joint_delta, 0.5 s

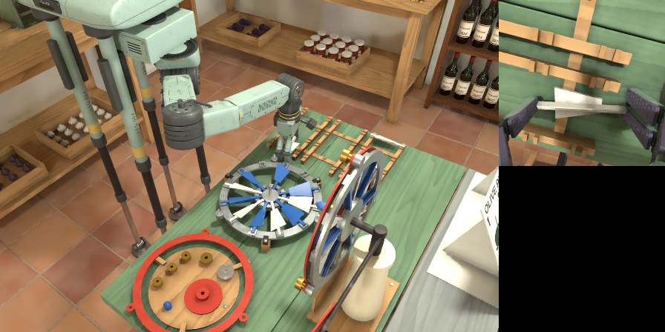R joints 51 104 -92 135 -81 74 71, 551 115 10, -1 8 -100, 20 -98 -8, 114. Torso joints 617. Base. Camera 1052 -776 907, -44 58 -69, 82 56 -5

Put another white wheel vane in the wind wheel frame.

R509517544495544520490492
